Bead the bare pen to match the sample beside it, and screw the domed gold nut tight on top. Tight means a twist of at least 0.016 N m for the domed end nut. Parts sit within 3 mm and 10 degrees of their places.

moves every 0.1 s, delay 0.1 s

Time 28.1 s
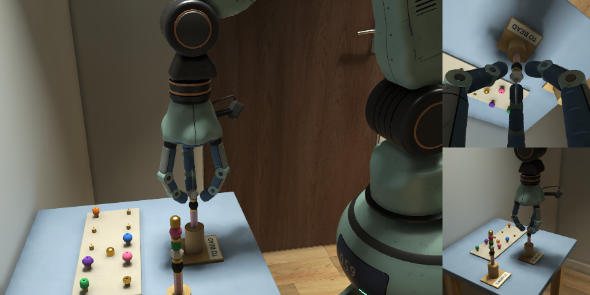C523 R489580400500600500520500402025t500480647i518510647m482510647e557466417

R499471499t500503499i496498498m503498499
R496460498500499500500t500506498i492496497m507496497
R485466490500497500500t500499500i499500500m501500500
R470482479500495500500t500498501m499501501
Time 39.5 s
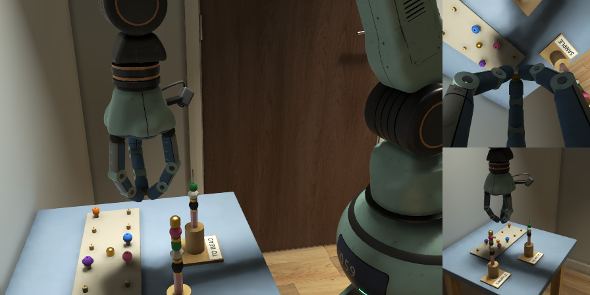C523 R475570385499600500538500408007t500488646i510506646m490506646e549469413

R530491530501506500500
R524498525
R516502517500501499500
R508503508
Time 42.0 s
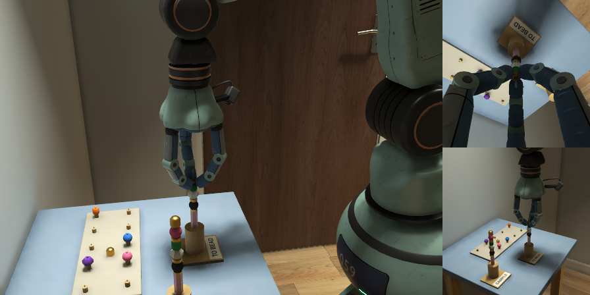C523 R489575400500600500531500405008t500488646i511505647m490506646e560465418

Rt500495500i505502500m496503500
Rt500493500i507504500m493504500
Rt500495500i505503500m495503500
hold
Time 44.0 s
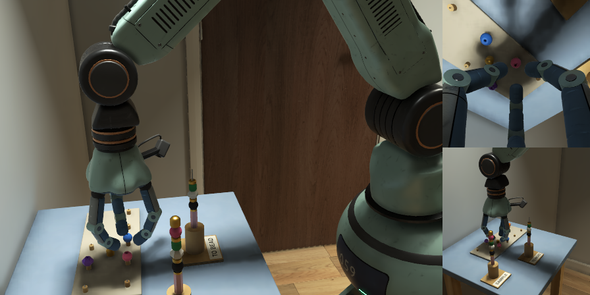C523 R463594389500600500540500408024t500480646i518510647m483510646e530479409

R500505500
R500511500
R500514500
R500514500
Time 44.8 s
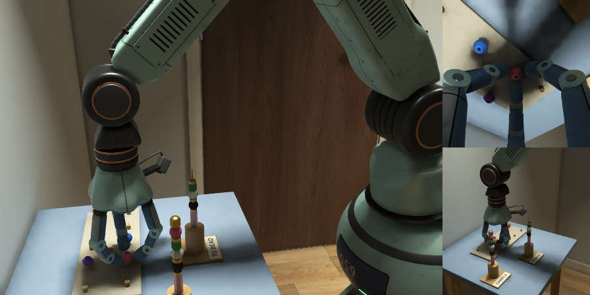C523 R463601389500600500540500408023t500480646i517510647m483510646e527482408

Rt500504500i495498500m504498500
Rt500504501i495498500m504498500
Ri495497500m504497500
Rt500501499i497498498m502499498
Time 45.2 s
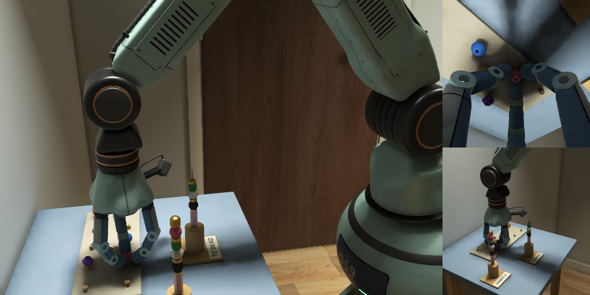C523 R463602389500600500540500408013t500485647i512507647m487508647e526482408

R499499500t500504497i493496496m506496496
R500493501i493496495m507496496
R501484501t500505497
R502469501m506497497
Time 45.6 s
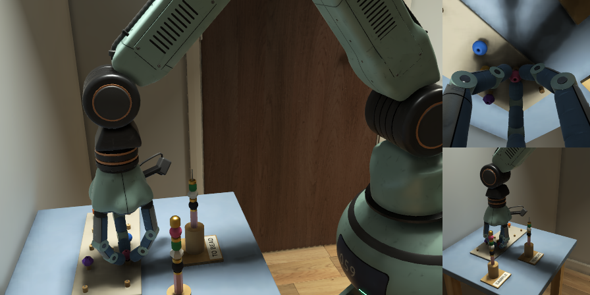C523 R463601389500600500540500408011t500486646i511506647m488507646e527481408

R503457501500501500500i495496497
R508451503500502500500
R514450506500503500500
R522453509500503500500
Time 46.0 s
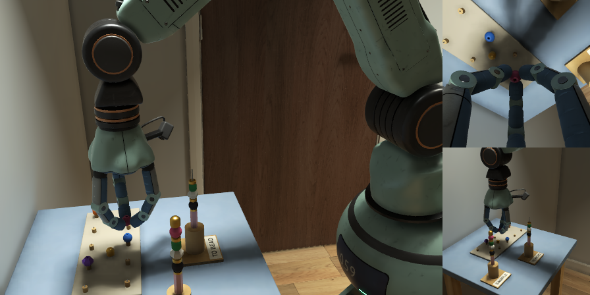C523 R465583390500600500539500408011t500486646i511506646m488506646e537475411

R529458511500503499500
R537468515501504499500
R541481516501505499500
R536492514
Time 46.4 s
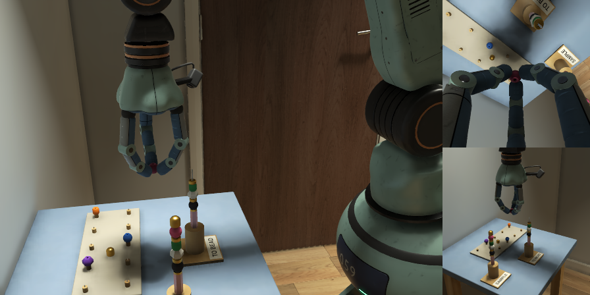C523 R477565395499600500534500406011t500486646i511506646m488506646e554466416

R525500510500501499500
R513503505
R504502502
hold
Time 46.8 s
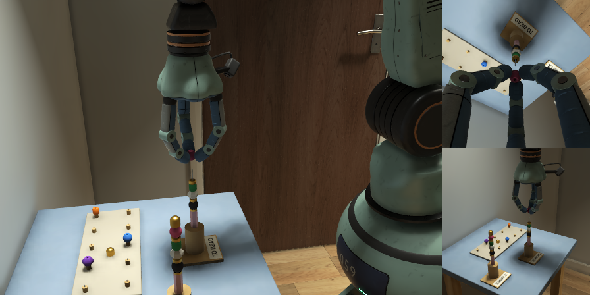C523 R489564400500600500531500405011t500486646i511506646m488506646e566464419

hold
R499503500
R499507500
R499508500
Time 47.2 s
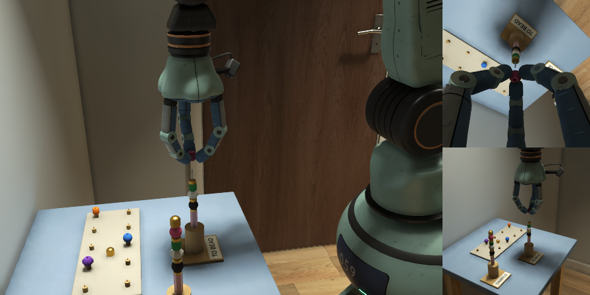C523 R489564400500600500531500405011t500486646i511506646m488506646e565464419

R500507500
R500506500
R500505500
R500504500
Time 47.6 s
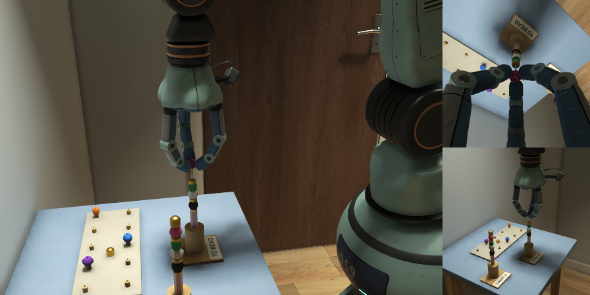C523 R489567400500600500531500405011t500486646i511506646m488506646e563464419

R500505500
R500509499
R501511499t500504498i496497498m504498498
R501507500t500501499i499499499m501499499
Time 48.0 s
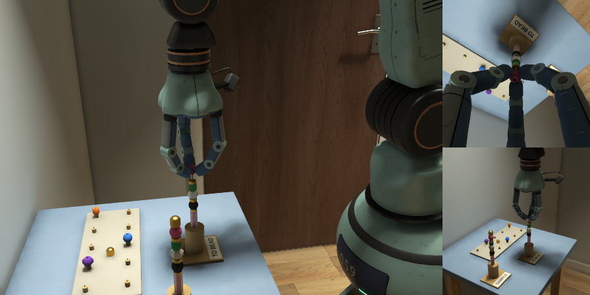C523 R489570400500600500531500405011t500486646i511506646m488506646e562464418

R500503500t500499500i501501500m499501500
Rt500497500i503502500m497502500
Rt500496500i504502500m496502500
Rt500496500
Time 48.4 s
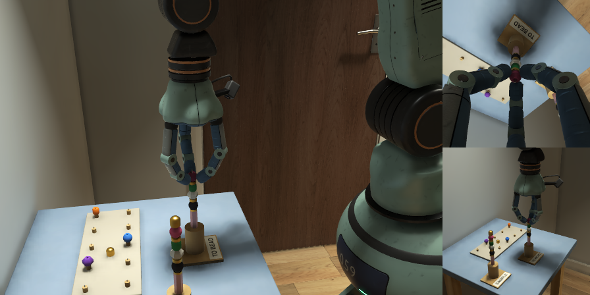C523 R489572399500600500531500405014t500484646i512507646m487507646e561465418

Rt500498500i504502500m497502500
R500499500i503502500
R500491500
R498483500500501500500t500499500i499500500
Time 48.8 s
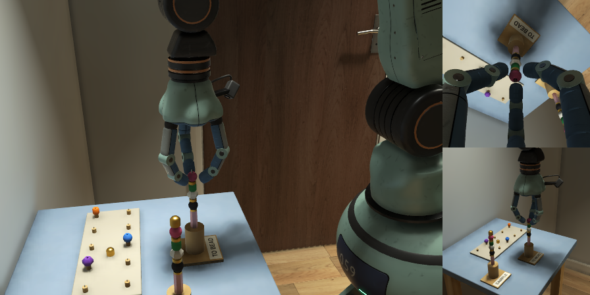C523 R489572399500600500531500405022t500481646i516509646m483509646e561465418

R488480499500505500500t500502499i494497498m504497498
R474482497500509500500t500499500i500501500m499500500
R462493495500512500500t500502500i497498499m503498499
R457506494500512500500t500504499i496498498m505498498
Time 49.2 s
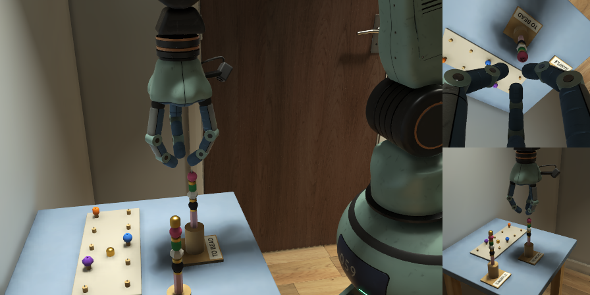C523 R483564399500600500524500403019t500481645i514508646m485508645e560465418

R457517494500511500500
R460525495500510501500t500499501i503502501m498502502
R466533496500509501500
R473540497500509501500
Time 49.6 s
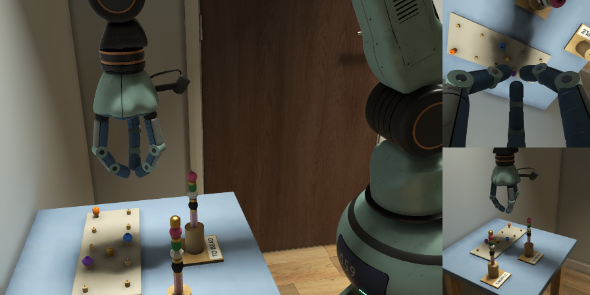C523 R465570396501600500507500400013t500484645i511507644m488507644e542472414

R481544498499507501500m498501501
R487543498499504501500
R493535499500502501500
R497524499
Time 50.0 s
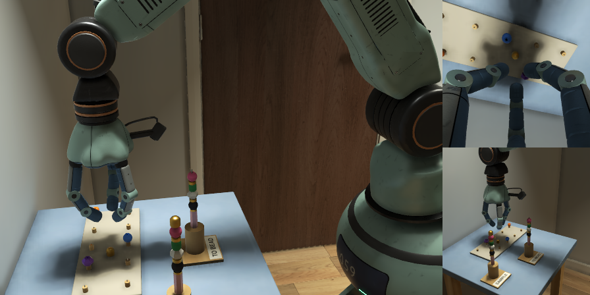C523 R456588395501600500497500400021t500482646i516510646m484510647e528480411

R500512500
hold
R500500500
hold
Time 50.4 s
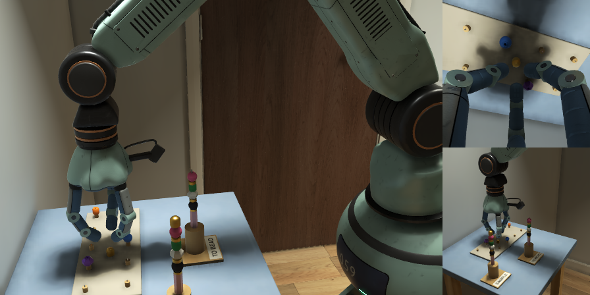C523 R455595395500600500496500400022t500482646i516510646m484510647e525482410

R500501500
R500505500
R500511500
R500514500
R500514500
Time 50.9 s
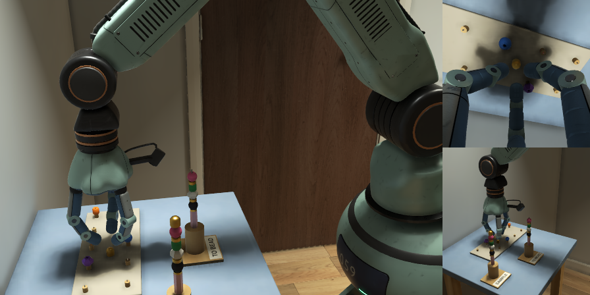C523 R455597395500600500496500400022t500482646i516510646m484510647e524483410

R500512500
R500509500t500505500i497498500m504497500
R500506500
R500503500i497498500m505497500
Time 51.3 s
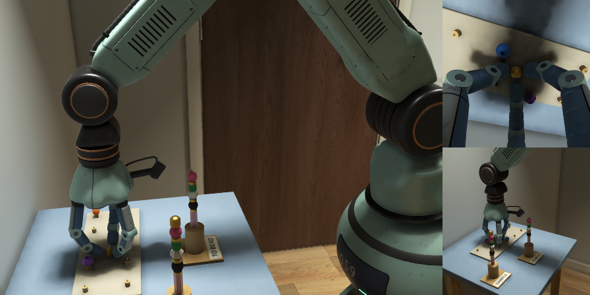C523 R455603395500600500496500400021t500482646i516510646m484509647e521485409

Rt500505500i496498500m505497499
Ri496498500m505497499
Rt500502500i496498500m503499500
Rt500502498i498498498m503498498
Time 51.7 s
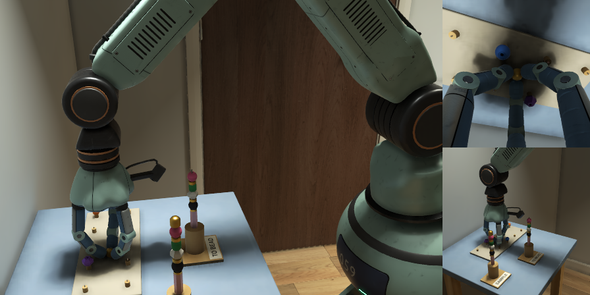C523 R455603395500600500496500400010t500488647i512508647m489506647e521486409

R500499500t500505497i494496496m507496496
R500494500m508495495
R500486500m507496496
R502473500
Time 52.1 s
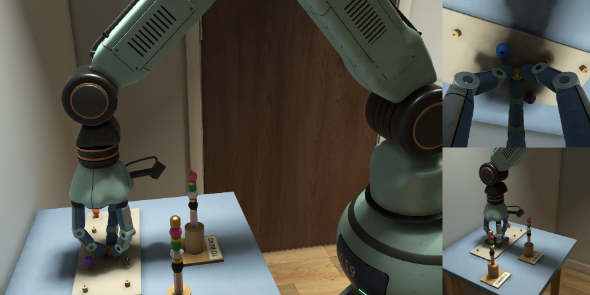C523 R455602395500600500496500400009t500488646i512507646m490506646e522485409

R504461501500499500500
R508455502500498500500
R512451502500497499500
R518453502500496499500
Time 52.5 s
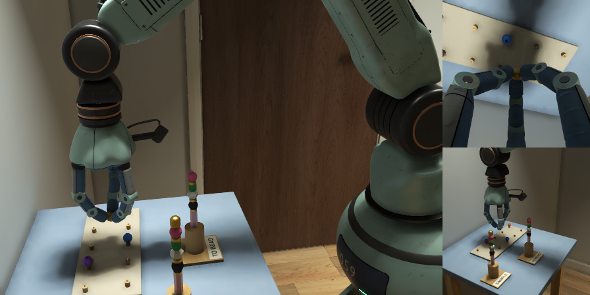C523 R457584395500600500498500400009t500488646i512507646m490506646e530479411

R524458503500496500500
R533464505500496500500
R539472506500496499500
R544480506500495499500
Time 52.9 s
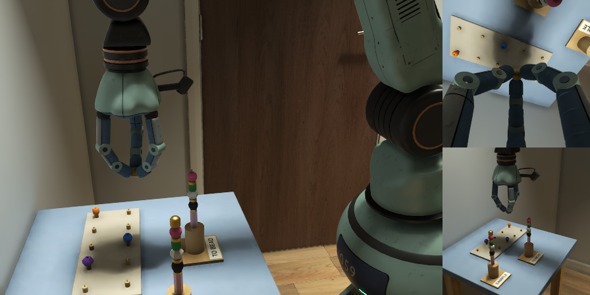C523 R469567397499600500504500400009t500488646i512507646m490506646e545470415

R544490506500495499500
R537497505
R525502503
R512503501
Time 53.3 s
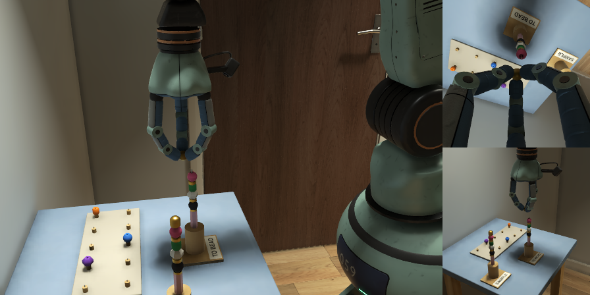C523 R487563400500600500509500400009t500488646i512507646m490506646e563464418

hold
R500500500
hold
R500501500
R500504500
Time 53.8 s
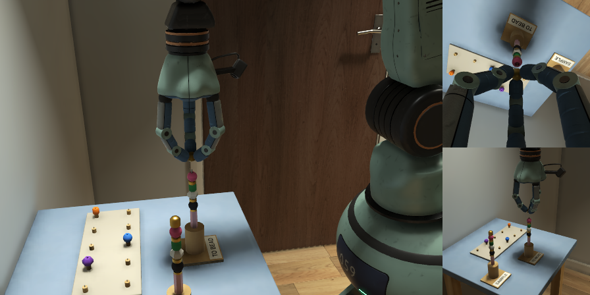C523 R488563400500600500509500400009t500488646i512507646m490506646e565464419

R499506500
R499506500
R500506500
R500505500
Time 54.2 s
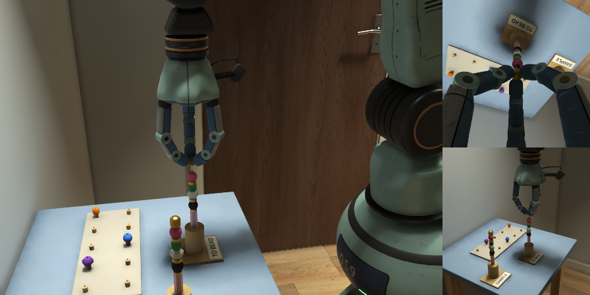C523 R488565400500600500509500400009t500488646i512507646m490506646e564464419

R500503500
R500502500
hold
R500501500
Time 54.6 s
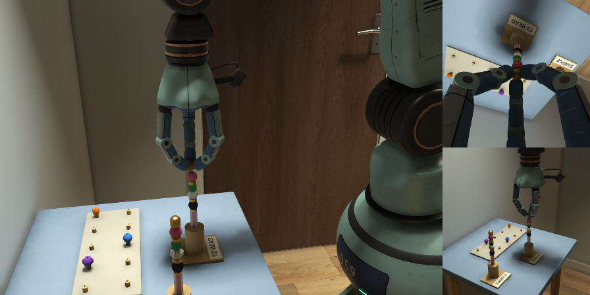C523 R488567400500600500509500400009t500488646i512507646m490506646e563464419

R500502500
hold
R500501500
hold
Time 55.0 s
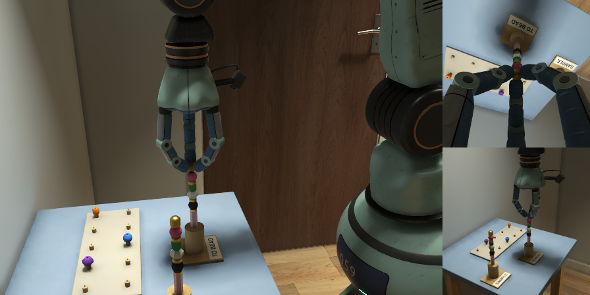C523 R488568400500600500509500400009t500488646i512507646m490505646e563464419

hold
R500500500500510500500t500506498i493496497
R500500499500523500500t500506497i493496496
R500501499500537501500m507496496
R500501500500547501500i493495496
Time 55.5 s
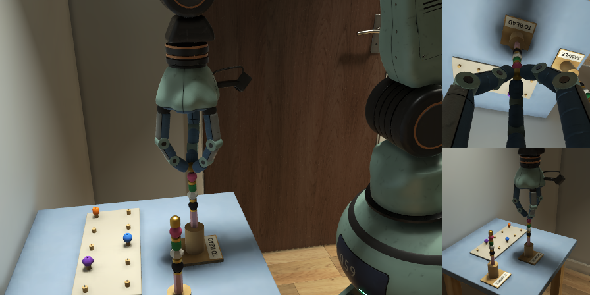C523 R488568400500600500485500401009t500488646i512507646m490506646e563464418

R500500500500551500500
R500500500500551500500
R500501500499552500500
R500500500499552500500
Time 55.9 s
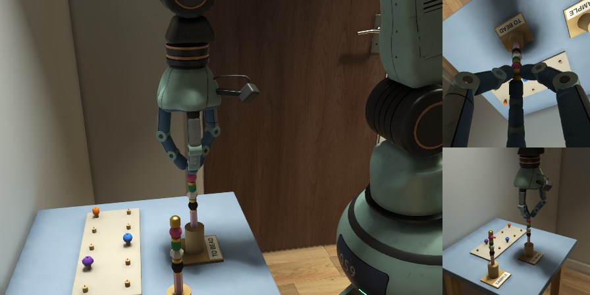C523 R488568400500600500421500439009t500488646i512506646m490506646e563464419

R500500500500553500500
R500501500500553500500
R500500500499552501500
R500500500500552501500
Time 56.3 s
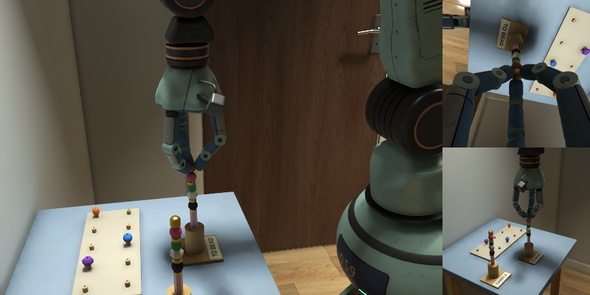C523 R488568400500600500401500515009t500488646i512506646m490505646e563464418

R500500499500551500500
R500500499499551500500
R500501500499551501500
R500500500500552501500
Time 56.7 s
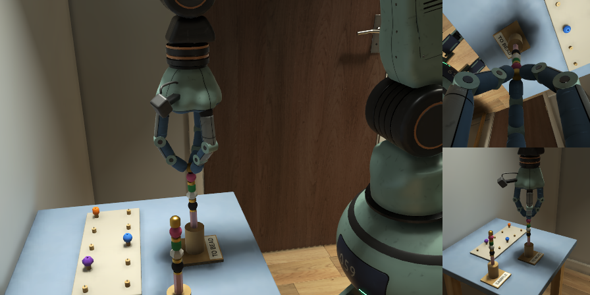C523 R489568400500600500440500580009t500488646i512506646m490505646e563464419

R500500500500552500500
R500501500500552500500
R500500500500552500500
R501500500499552500500
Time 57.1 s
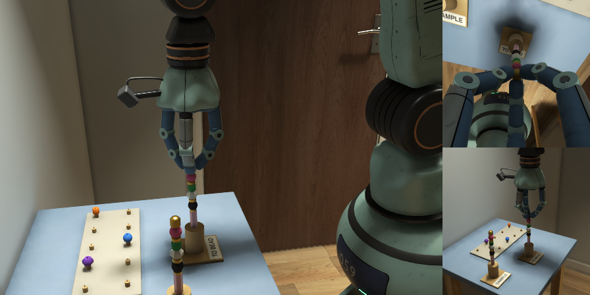C523 R489568400500600500515500599009t500488646i512506646m490505646e563464419

R500501500499551501500
R500500499500550501500
R501500499500542500500
R500500500500530500500t500505498i494497497m505497497
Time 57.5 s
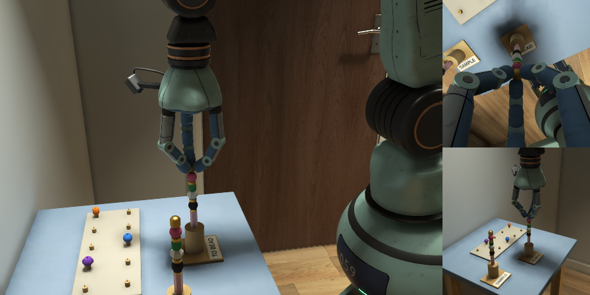C523 R489568399500600500579500561009t500488646i512506646m490505646e564464419

R500500500500516500500t500502499i498499499m502499499
Rt500499500i501500500m499501500
Rt500497500i503501500m497502500
Rt500496500i503502500
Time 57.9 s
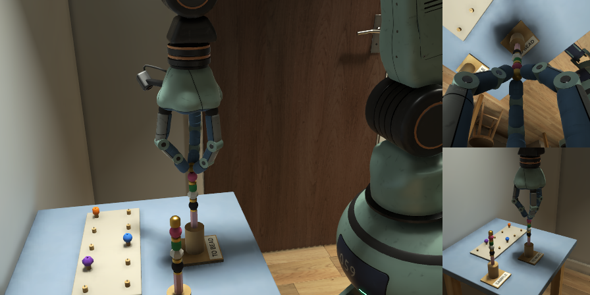C523 R489568399500600500590500544011t500487646i513507646m489506646e564464419

hold
Ri501501500m497501500
Rt500498500m498501500
R500500500500498500500m498501500
R500500500500489500500
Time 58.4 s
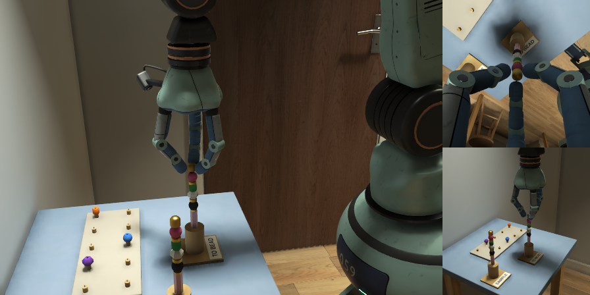C523 R489568399500600500590500544018t500484646i515509646m486508646e564464419

R500500500500478500500
R500500501500464500500
R500500501500453500500
R500500500501449499500
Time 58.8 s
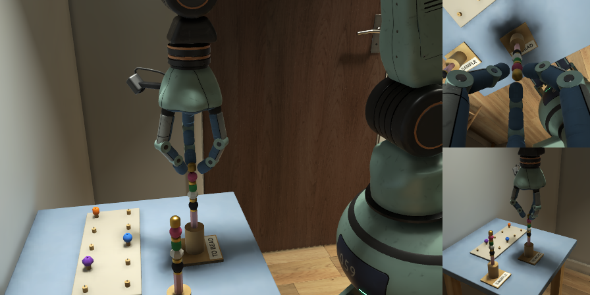C523 R489568399500600500571500571019t500482646i515509646m485508646e564464419

R500500500501447499500
R500500500500448500500
R500500500500448500500
R500500500500447500500
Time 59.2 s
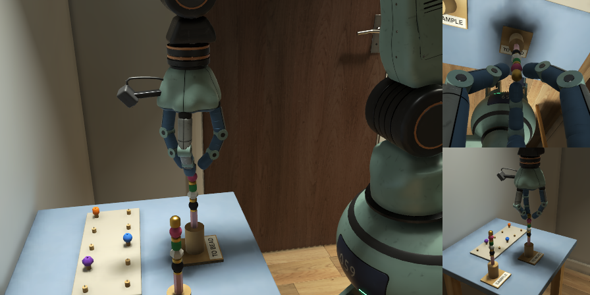C523 R489568399500600500500500600019t500482646i515509646m485508646e564464419

R500500500500447500500
R500500500500448500500
R500500500501448499500
R500500500501447499500
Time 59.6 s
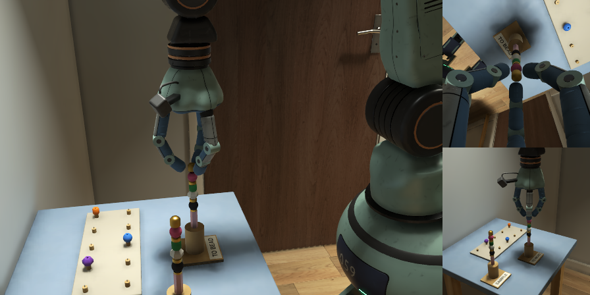C523 R489568399500600500429500570019t500482646i515509646m485508646e564464419

R500500500500448500500
R500500500500448500500
R500500500500448500500
R500500500500447500500
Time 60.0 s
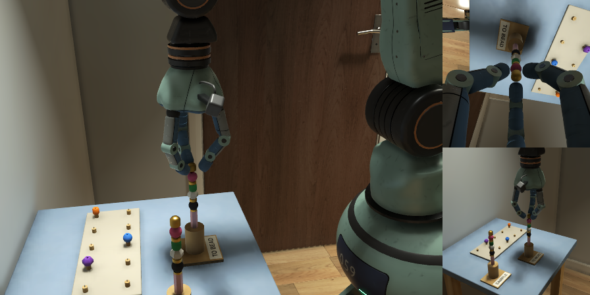C523 R489568399500600500400500499019t500482646i515509646m485508646e564464419

R500500501501447500500
R500500500501449499500
R500500500501447499500
R500500500500448500500
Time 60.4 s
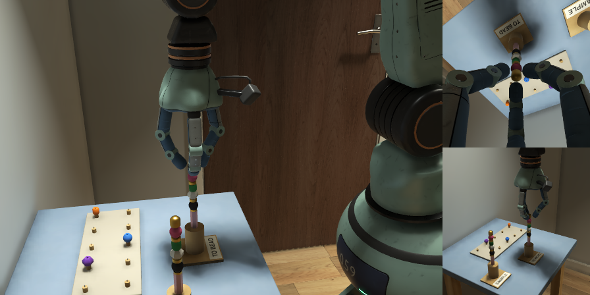C523 R489568400500600500431500427019t500482646i515509646m485508646e564464419

R500500500500448500500
R500500500501448500500
R500500500501447500500
R500500500500448500500
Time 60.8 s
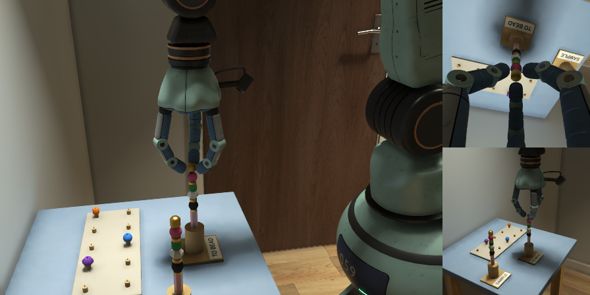C523 R489568400500600500504500400019t500482646i515509646m485508646e564464419

R500500500500448499500
R500500500501449499500
R500500500500450500500t500504500i497498500m504498500
R500500500500459500500
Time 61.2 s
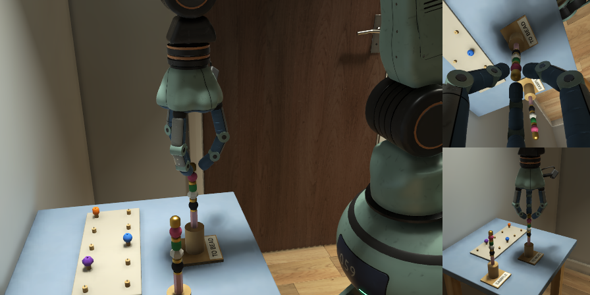C523 R489568400500600500574500432019t500482646i515509646m485508646e563464419

R500500501500470500500t500504500
R500500500500484500500t500504500i497498500m504498500
Rt500504500i497498500m504498500
Rt500499500i499499500m500501500
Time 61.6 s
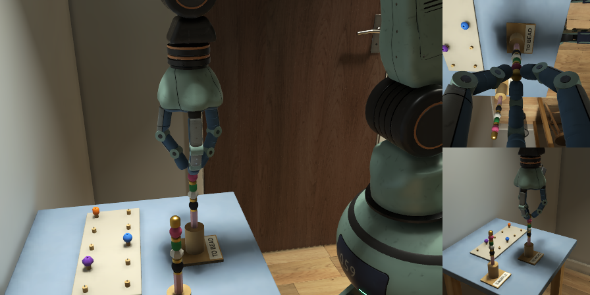C523 R489568400500600500596500473012t500487646i512507646m488507647e563464419

Rt500502499i496498498m504498498
R500500500500502500500t500506497i492496496m508495495
R500500500500511500500t500507497i493496496
R500500500500523500500t500507497i492496496m508495496
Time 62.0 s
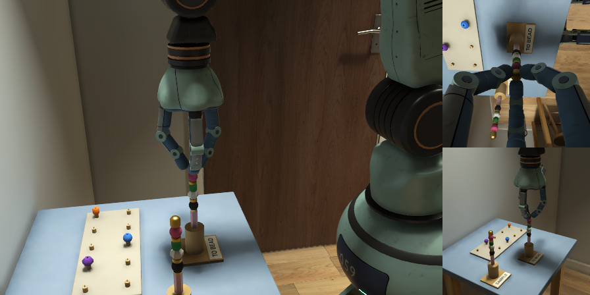C523 R489568400500600500596500472010t500487646i511506646m489506646e564464419

R500500500500536500500m508495496
R500500500500547500500
R500500500500551501500
R500500500500552501500
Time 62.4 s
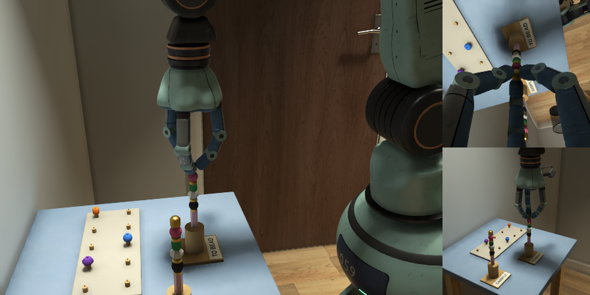C523 R489568400500600500570500428009t500488646i511506646m490506646e563464419

R500500500499552500500
R500500500499552500500
R500500500500553500500
R500500500500552500500
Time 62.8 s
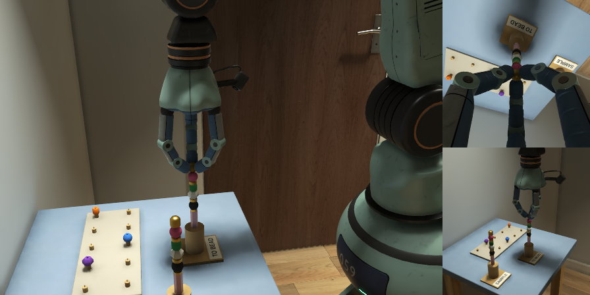C523 R489568400500600500498500400009t500488646i511506646m490506646e564464419

R500500500500552500500
R500500500499552500500
R500500500499552501500
R500500500500552500500
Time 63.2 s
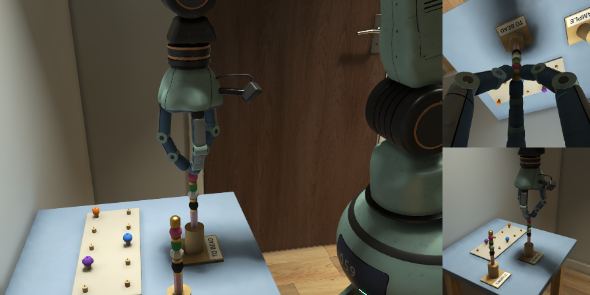C523 R489568400500600500427500431009t500488646i511506646m490506646e564464419

R500500500500553500500
R500500500500552500500
R500500500499551501500
R500500500499552501500
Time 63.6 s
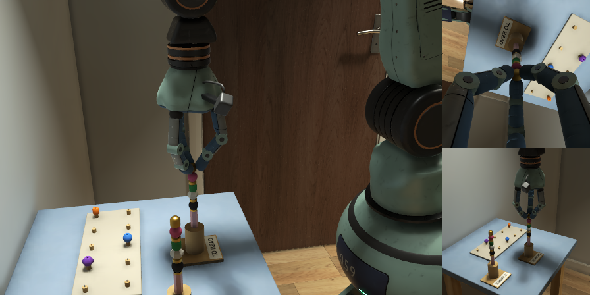C523 R489568400500600500400500503009t500488646i511506646m490506646e563464419

R500500500500553500500
R500500500500552500500
R500500500500553500500
R500500500499552500500
